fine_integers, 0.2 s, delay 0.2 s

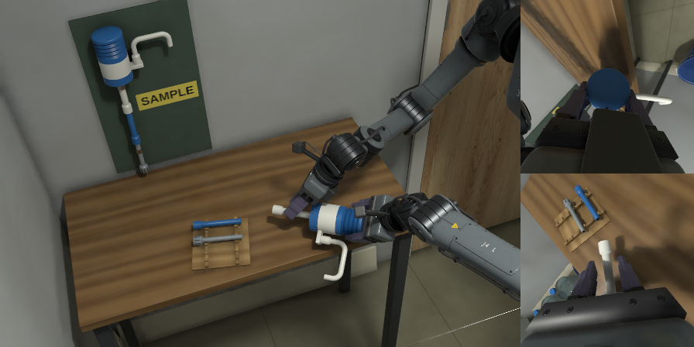R 595 -161 861, 56 -18 -81, -58 -78 -24, 40. L 476 -64 860, 33 -66 -68, 51 73 -46, 68. Base. Camera 902 807 1947, -17 -70 -69, -95 30 -7
59506,-16072,86119,-27698,10300,-9622,3955,47582,-6370,85993,5342,24280,-8453,6808,0,0,0

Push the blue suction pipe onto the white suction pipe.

64822,-19215,90923,-28443,8250,-10594,3955,47621,-6388,86050,5341,24246,-8464,5812,-4,-4,-3
